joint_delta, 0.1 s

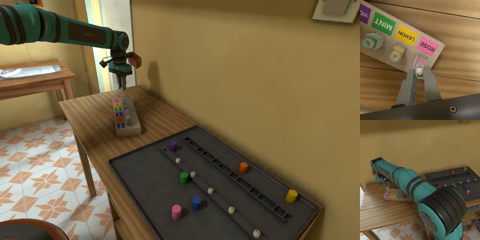R joints -23 15 89 0 75 7, 748 291 880, 0 0 -100, -28 96 0, 14. Camera 289 -605 1278, 60 61 -51, 73 -68 5

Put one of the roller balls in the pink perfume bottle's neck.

R500501505500494500495
